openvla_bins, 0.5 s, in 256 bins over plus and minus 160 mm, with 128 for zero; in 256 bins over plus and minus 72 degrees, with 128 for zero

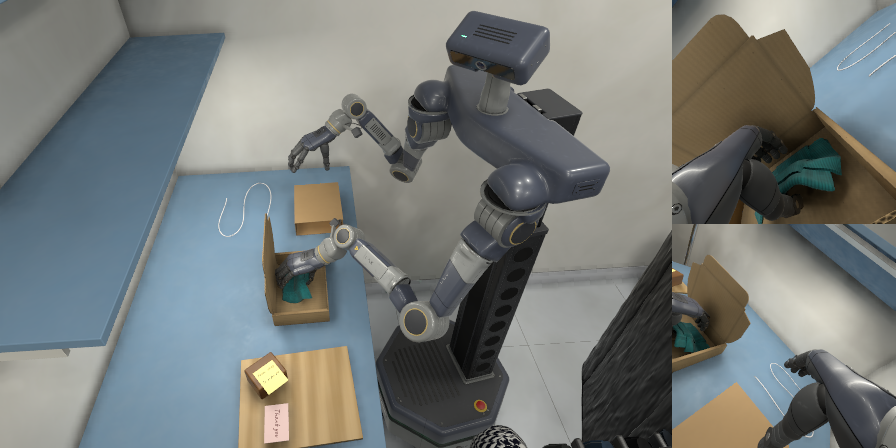R -82 -181 1412, -20 79 58, -90 9 -43, 96, tips 15 -12 123, 21 106 124, 4 106 125, -13 107 122, -28 104 102. L -122 165 1305, -23 74 63, 97 14 19, 61, tips 15 -9 124, 21 -84 125, 4 -85 125, -13 -85 122, -27 -87 109. Base. Camera 1026, -3 -74 -67

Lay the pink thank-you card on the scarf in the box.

128 128 128 128 128 128 255 128 128 128 128 128 128 128 128 128 128 128 128 128 128 128 162 91 89 128 127 127 159 128 128 128 128 128 128 128 128 128 128 128 128 128 128 128 128 128 128
